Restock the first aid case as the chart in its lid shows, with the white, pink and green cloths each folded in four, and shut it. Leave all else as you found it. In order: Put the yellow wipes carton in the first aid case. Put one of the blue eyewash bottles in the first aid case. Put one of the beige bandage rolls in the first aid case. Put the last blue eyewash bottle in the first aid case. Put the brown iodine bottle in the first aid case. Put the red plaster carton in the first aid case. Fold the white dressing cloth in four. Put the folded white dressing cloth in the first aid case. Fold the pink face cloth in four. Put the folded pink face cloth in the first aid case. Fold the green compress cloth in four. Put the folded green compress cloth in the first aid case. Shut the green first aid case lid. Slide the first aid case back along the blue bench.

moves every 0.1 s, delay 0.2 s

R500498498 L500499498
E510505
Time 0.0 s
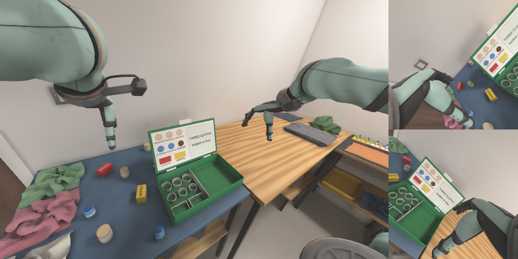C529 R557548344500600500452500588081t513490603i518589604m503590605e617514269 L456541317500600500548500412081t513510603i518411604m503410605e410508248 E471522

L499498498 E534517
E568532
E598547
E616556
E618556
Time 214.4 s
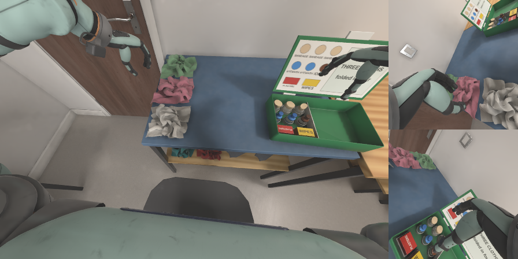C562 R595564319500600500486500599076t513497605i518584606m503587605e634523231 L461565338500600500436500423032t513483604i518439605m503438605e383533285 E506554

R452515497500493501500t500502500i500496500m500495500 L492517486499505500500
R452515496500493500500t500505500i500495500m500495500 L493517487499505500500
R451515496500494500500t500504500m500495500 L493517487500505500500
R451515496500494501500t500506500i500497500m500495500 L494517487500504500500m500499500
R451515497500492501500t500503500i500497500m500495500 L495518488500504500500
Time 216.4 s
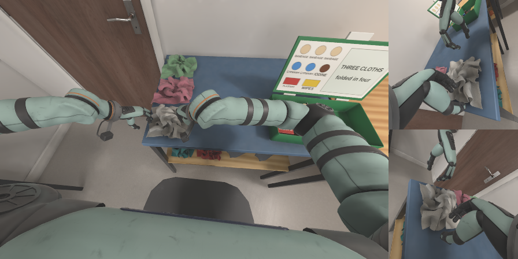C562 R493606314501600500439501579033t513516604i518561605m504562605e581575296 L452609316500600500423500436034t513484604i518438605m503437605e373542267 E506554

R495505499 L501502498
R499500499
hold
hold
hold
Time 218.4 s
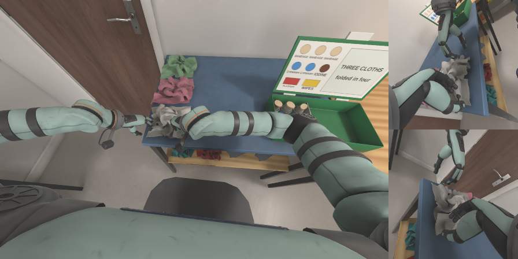C562 R488617311500600500433500574027t513521604i518560605m504560605e578582294 L452616312500600500417500444028t513481604i518440605m503440605e373545266 E506554

R500512503t500504500i500499500m500500499 L503513502t500500501m500501500
R500510503t500499500m500499500 L503512503t500498500i500501500
R500506503t500502499i500497499 L503509503t500494498i500504499m500503499
R500503502t500499500i500499500m500500501 L502505502t500501500i500501500m500501500
Rt500502500i500499500m500501500 L502501501t500502500
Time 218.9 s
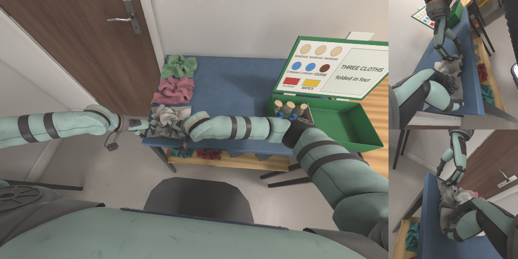C562 R487624312500600500430500571020t513524604i518557605m504557604e578585291 L453624312501600500413500450022t513477605i518443605m503442605e374551268 E506554

Rt500503500i500499500m500501500 Li500498501
hold
Rt500498500i500500501m500499500
R501499500i500501500
R501500500 L501499499
R501500499 L501500499
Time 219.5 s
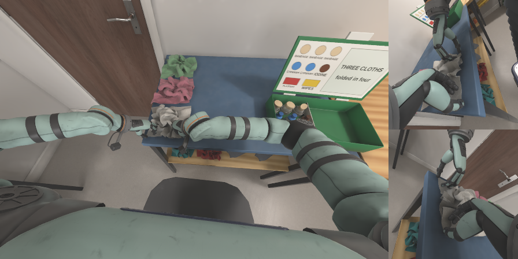C562 R487625313500600501430500571017t513526604i518555605m504556605e578585291 L453626313500600500413500450022t513478604i518443606m503443605e374553269 E506554

R501501499 L501501499
R501501499 L500501499
R501501499
R501502499
Ri500500501
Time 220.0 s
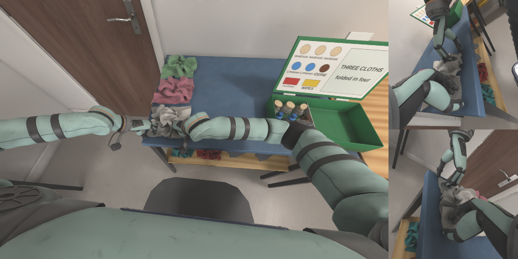C562 R487626313500600501430500571020t513523604i518556605m504555605e578586291 L453626314501600500413501450022t513478604i518444606m503443605e374554269 E506554

Li500500499
R501502499499500500500m500501501
R501502499
hold
Rm499501501 L501500499499500501500m500500501
R501502499498500497500 L501501499498500503500i500500501
R500501499496500496500 L501501499498500505500
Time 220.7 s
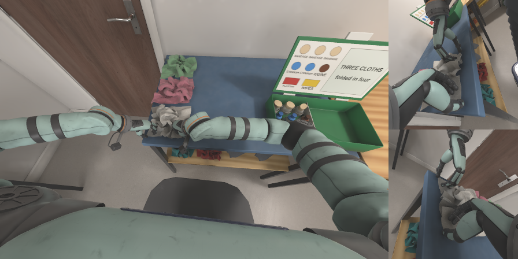C562 R487626313499600501430499571020t513523604i518555605m504555605e578586291 L453626314500600500413500450022t513478604i518443605m503443605e374554269 E506554

R500501499497500497500i501501500 L501501499498500504500t500496499i500501500m500501500
R501502499t500502500i501499500m500499500 Lt500499500i500501500m500501500
Rt500504499i500496499m501498499 Lt500495499i500503499m500502499
R501501499t500501500i500499500m501499500 L499501498t500500501i500500501m500500501
Rt500505499i500497499m500498499 L499500499t500494499i500503500m500502500
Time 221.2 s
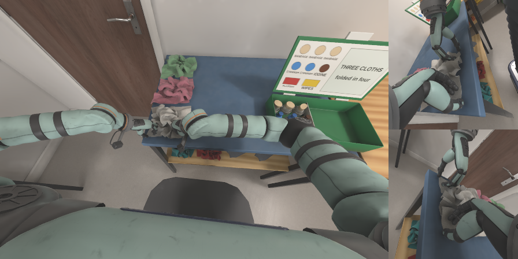C562 R487626313503600497430504571019t513523604i518555605m503555605e576584292 L453626314496600497413495450018t513476604i518445605m503445605e375554271 E506554

Rt501512497i500493498m500496499 L500500499t501485496i500508498m500505499
R502501499t500499501i500502501m500501501 Lt502480493i499512496m500507498
Rt500501500i500499500m500500501 Lt501490497i500507498m500505499
R501501498t499493502i500506502m500504502 L500500499t500500501i500501500m500502500
Ri500506502 L501500499t499515504i500492502m500493502
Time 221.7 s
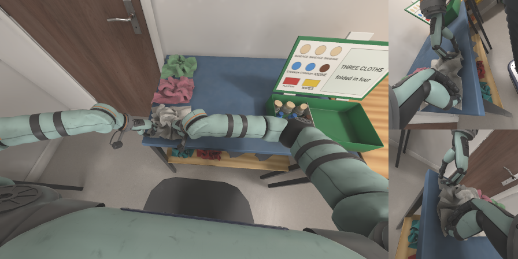C562 R487626313503600497430504571006t514532602i518549604m504551604e577584292 L453626313496600497413495450000t514463601i517453603m503450604e375554271 E506554

R501499499500500500500i500507502m500504502 L501499499i500491502m500492502
Ri500507502m500504502 Li500489503m500491503
Ri500506501m500503501 Li500491502m500493502
Rm500503501 Lm500494502
Li501493501
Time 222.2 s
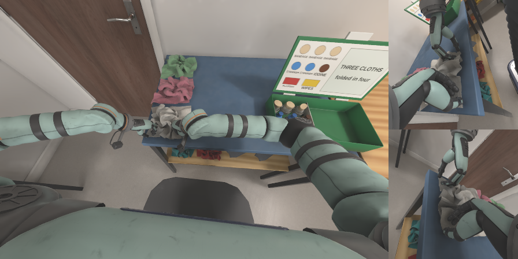C562 R487626313503600497430504571016t513525604i518553605m504554605e576584293 L453626314495600497413495450014t513474604i517448604m503447604e375554271 E506554

Li501495501
Rm500502500
hold
Ri500502500m500501500 Li500496501
Lt500499500i500499500m500499500
L500500499t501492498i500504499m500502499
Rt500503500i500499500m500499500 Lt500498500i500502500m500503500
R501501500t501512497i500492498m500496499 Lt500495499i500503500m500502500
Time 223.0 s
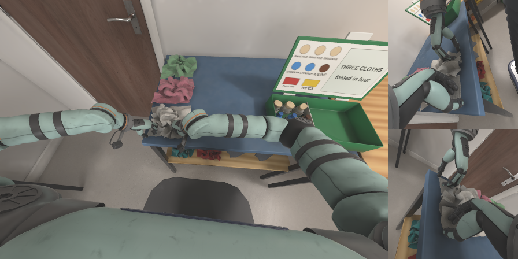C562 R487626313503600497430504571018t512525604i518555605m504555605e577584293 L453626314496600497413495450019t513476604i518444605m504444605e375554271 E506554

Rt500503500i500499500m500499500 Lt501486495i499509497m500505498
Rt501511496i500493498m500496499 L501500499t500502500i500500501m500500501
Rt500494501i500502501m500500501 L501500499t501493498i500505499m500503499
R501501498 L501500499t501489496i500508498m500505499
Ri500504502 Lt502485494i500509496m500506498
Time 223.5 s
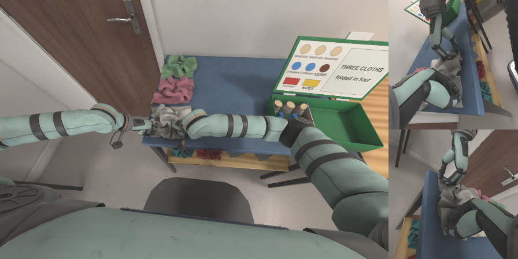C562 R487626313503600497430504571005t513533603i518550604m504552604e577584292 L453626313495600497413495450005t513467602i517451604m504448604e375554271 E506554

R501501499t500497501i500504502 L500500499t499509503i500495502m500497502
R501502499t500502500i500501501 Lt499510504i500495502m500496502
R501502499t501511497i500495498m500497499 L500500499t499510504i500494502m500497502
R501501499t500501500i500501500m500501500 L501501500t500504501i500496501m500498501
Rt501509497i500494498m500497499 Lt501490497i500503499m500502500
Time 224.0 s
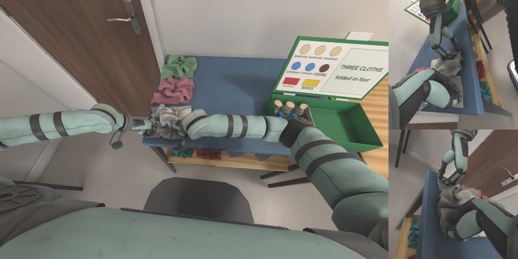C562 R487626313503600498430504571011t513528604i517550605m504551605e576584292 L453626314495600497413495450005t513469603i517452604m504450604e375554271 E506554

Rt499497501i500501501m500499501 Lt502480491i500510496m500505498
R501501499t500505499i500498500m500499500 Lt503475488i499513494m500507497
Rt501515494i500492497m500496499 L500500499t503482491i499511495m500505498
R501501499t499497501i500502501m500500501 Lt503487494i499509496m500503499
Rt500498501i500501501m500501501 Li500510496
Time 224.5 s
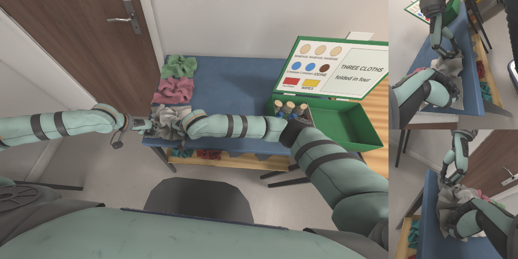C562 R487626313503600497430504571000t513534603i517546604m504548604e576585292 L453626314495600497413495450000t512459600i517455603m504455602e375555271 E506554

Rt501507497i499495498m500498499 Lt501510504i501498503m500498503
R501501499t500498501i500503501m500502501 L500501499t502500500i500500501m500499501
Rt501508497i500497499m500498500 Lt501508503i501496502m500498502
R501501499t503516493i500491496m500496499 Lt501505502i501497502
Rt503520490i499488495m500494498 L501501499i501495502m500497502
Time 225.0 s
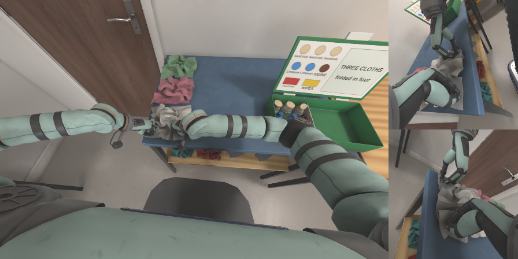C562 R487626313503600497430504571000t512535603i517544603m504546603e576585292 L453626314496600497413495450000t512464602i517455604m503454604e375555271 E506554

Rt500497503i500501502m500499502 Lt501498501i500501501m500502501
R501501499t501496503i500501502m500499502 L500501499i500502501m500503501
Rt502498503i501500502m500498502 Lt500496500m500503501
Rt501503501i501498501m500497501 L500501499t500495500i500503500m500504500
R501502499t501505500i500497500m500496501 Li500504499m500505500
